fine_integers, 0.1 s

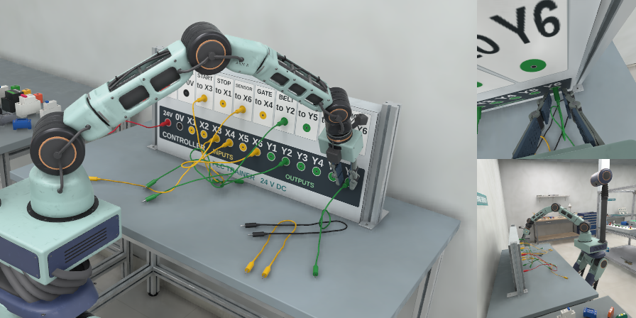R 634 -420 133, 49 -2 -87, -5 -100 0, 28. Base. Camera -715 -863 796, 79 46 -41, 52 -85 6
63404,-42011,13340,30284,-820,7972,2751,0,0,0

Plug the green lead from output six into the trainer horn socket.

62550,-41904,14927,30270,-965,8025,2750,12,-6,1
